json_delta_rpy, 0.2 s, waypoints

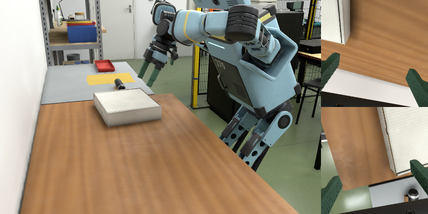R 401 -129 226, 17 2 -98, 98 7 18, 107. L 559 186 229, 46 1 -89, -8 100 -3, 105. Base. Camera 835 1349 561, -26 -90 -35, -96 28 0

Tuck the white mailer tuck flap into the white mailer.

{"right": {"position": {"x": -12.5, "y": -6.7, "z": 8.0}, "rotation": {"roll": -0.3, "pitch": -0.6, "yaw": 0.0}}, "left": {"position": {"x": -24.0, "y": 21.4, "z": 4.0}, "rotation": {"roll": 1.0, "pitch": -0.3, "yaw": 0.0}}, "base": {"forward": 0.1, "left": 0.0, "turn_left": 0.0}}
